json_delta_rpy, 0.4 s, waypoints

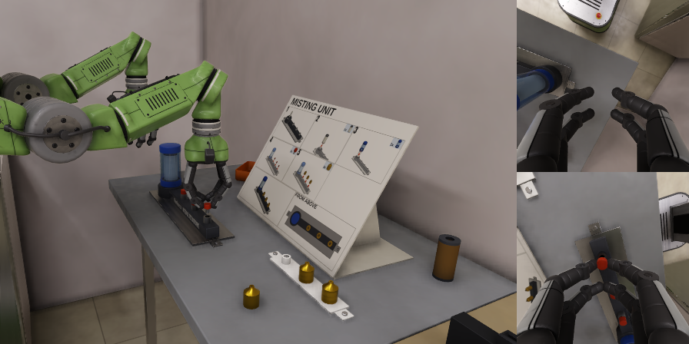R 525 -83 77, 0 0 -100, -96 27 0, 11, tips 18 -14 147, 18 13 147, -18 6 144, -18 -6 144. L 472 302 130, 0 0 -100, -36 93 0, 25, tips 19 20 146, 18 -21 147, -18 -20 147, -18 20 146. Base. Camera 203 -899 418, 46 84 -30, 88 -47 4

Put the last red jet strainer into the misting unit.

{"right": {"position": {"x": 0.6, "y": -0.2, "z": -10.6}, "grip": 0.00, "thumb": {"thumb_x": 0.0, "thumb_y": 10.9, "thumb_z": -4.2}, "index": {"index_x": -1.0, "index_y": -15.1, "index_z": -6.1}, "middle": {"middle_x": 0.0, "middle_y": -6.6, "middle_z": -2.8}, "ring": {"ring_x": 0.0, "ring_y": 6.6, "ring_z": -2.8}}, "left": {"position": {"x": -0.1, "y": 0.2, "z": -0.1}, "thumb": {"thumb_x": 0.0, "thumb_y": 0.1, "thumb_z": 0.0}, "index": {"index_x": 0.0, "index_y": 0.9, "index_z": 0.0}, "middle": {"middle_x": 0.0, "middle_y": 0.3, "middle_z": 0.1}, "ring": {"ring_x": 0.0, "ring_y": -0.8, "ring_z": 0.4}}}
